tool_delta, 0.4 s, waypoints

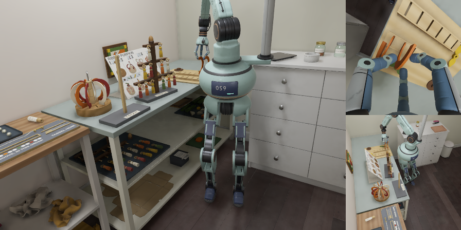R 181 378 1887, -12 98 -13, -84 -3 55, 30, tips 0 -23 147, 20 12 147, -19 12 147. Base. Camera 1283, -3 40 92, 100 7 0

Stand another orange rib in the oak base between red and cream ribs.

R500500500500500500490t500505500i496497500m504497500 B500500500
